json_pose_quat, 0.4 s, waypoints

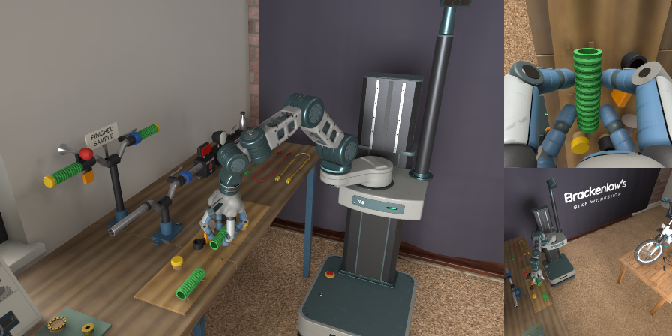R 612 -345 862, 1 -17 -98, -69 -72 12, 46, tips 0 -33 157, 32 0 157, 0 33 157, -33 0 157. Base. Camera 1513 204 1570, -81 -40 -42, -44 90 -2
{"arm": {"position": [0.612, -0.345, 0.862], "rotation": [0.081, 0.926, -0.368, 0.035], "gripper": 0.046, "thumb": [0.000, -0.033, 0.157], "index": [0.032, 0.000, 0.157], "middle": [0.000, 0.033, 0.157], "ring": [-0.033, 0.000, 0.157]}, "base": [0.000, 0.000, 0.000]}

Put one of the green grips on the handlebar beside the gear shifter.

{"arm": {"position": [0.492, -0.414, 0.903], "rotation": [0.109, 0.923, -0.365, 0.046], "gripper": 0.031, "thumb": [0.000, -0.030, 0.157], "index": [0.028, 0.000, 0.156], "middle": [0.000, 0.030, 0.156], "ring": [-0.029, 0.000, 0.156]}}
